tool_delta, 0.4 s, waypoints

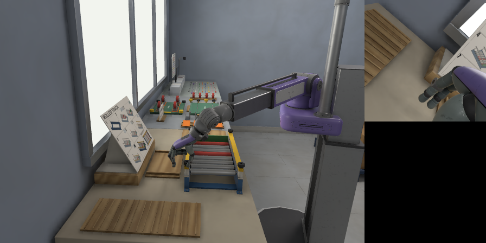R 1 507 1047, 0 100 1, -99 0 10, 43, tips 19 19 122, 24 78 123, 6 78 122, -9 32 78, -19 33 70. Base. Camera 633, 0 29 96, 100 -1 0

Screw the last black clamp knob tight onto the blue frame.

R476478502500500500502t497498501r500500500l500500500 B500500500
